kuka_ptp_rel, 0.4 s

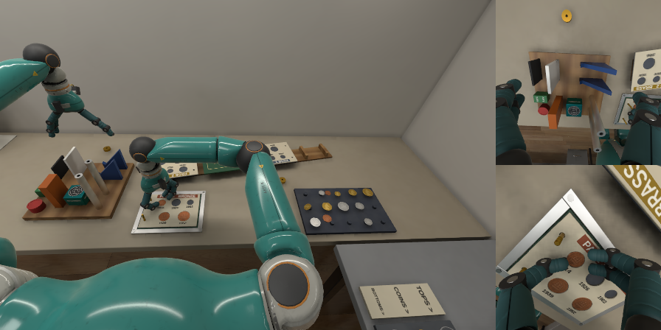R joints 122 25 -78 86 -87 88 -55, 460 98 13, 1 -1 -100, 79 -61 2, 25, tips 0 -22 130, 12 20 130, -12 21 131. L joints 133 72 -87 63 -74 103 -69, 608 351 189, 0 0 -100, 0 -100 0, 126, tips 0 88 137, 12 -87 138, -12 -87 138. Torso joints 354. Base. Camera -30 -130 651, 72 -8 -68, -6 -100 6

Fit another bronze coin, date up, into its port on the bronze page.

R: PTP_REL {A1 0.09, A2 -0.46, A3 0.00, A4 0.52, A5 -0.04, A6 -0.05, A7 0.99}
R: GRIP(25.4)
